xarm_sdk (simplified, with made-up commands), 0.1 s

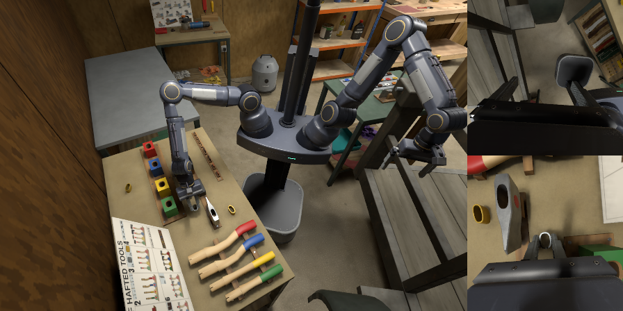R 477 -330 775, 29 28 -91, 70 -72 0, 24. L 282 431 1116, 0 0 -100, 0 -100 0, 110. Base. Camera 935 19 1746, -63 -21 -74, -31 95 -1
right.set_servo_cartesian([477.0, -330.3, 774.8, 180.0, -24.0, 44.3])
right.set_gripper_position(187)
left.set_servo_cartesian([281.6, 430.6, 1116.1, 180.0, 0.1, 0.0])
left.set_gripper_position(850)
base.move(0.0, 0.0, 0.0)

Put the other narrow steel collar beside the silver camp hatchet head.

right.set_servo_cartesian([477.2, -330.8, 758.6, 179.6, -23.0, 44.5])
right.set_gripper_position(0)
left.set_servo_cartesian([281.6, 430.8, 1116.0, 180.0, 0.1, 0.0])
